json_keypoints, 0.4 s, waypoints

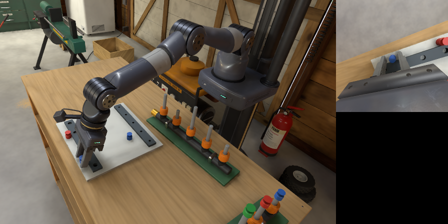R 812 93 28, 33 -3 -94, -7 -100 0, 34. Base. Camera 928 588 577, -53 -60 -60, -79 60 10
{"arm": {"points": [771.8, 95.9, 141.2, 813.7, 119.7, 28.0, 810.0, 65.7, 28.2]}, "base": [0.0, 0.0, 0.000]}

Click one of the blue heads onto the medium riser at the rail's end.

{"arm": {"points": [771.5, 95.8, 141.0, 812.0, 102.9, 27.8, 810.8, 82.8, 27.9]}, "base": [0.0, 0.1, 0.000]}
